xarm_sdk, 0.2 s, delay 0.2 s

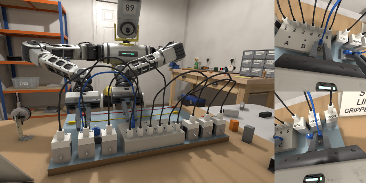R 552 -224 72, 77 5 -63, 6 -100 0, 18. L 550 -69 88, 77 6 -64, 8 -100 0, 18. Base. Camera 1002 -168 285, -94 25 -22, 25 97 3
right.set_servo_cartesian([552.4, -224.0, 72.5, -179.9, -50.7, 3.6])
right.set_gripper_position(137)
left.set_servo_cartesian([550.5, -68.7, 87.6, 179.9, -50.4, 4.5])
left.set_gripper_position(137)
base.move(0.0, 0.0, 0.0)

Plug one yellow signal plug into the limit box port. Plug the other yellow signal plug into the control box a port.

right.set_servo_cartesian([509.9, -229.8, 95.4, -186.8, -44.5, 14.2])
left.set_servo_cartesian([505.5, -46.0, 109.3, 187.5, -44.3, -6.6])
